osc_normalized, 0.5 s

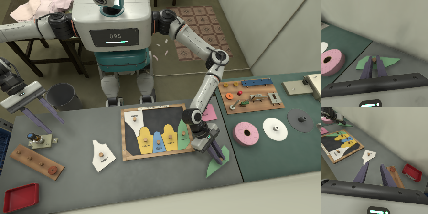R 500 -251 158, 59 49 -64, 65 -76 0, 44. L 682 414 28, 59 52 -62, 66 -75 0, 16. Base. Camera 780 89 805, -44 11 -89, 13 99 5

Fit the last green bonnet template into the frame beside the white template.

[0.000, 0.000, 0.000, 0.000, 0.000, 0.000, 0.30, -0.046, -0.134, 0.268, 0.001, 0.001, -0.175, 1.00, 0.000, 0.000, 0.000]
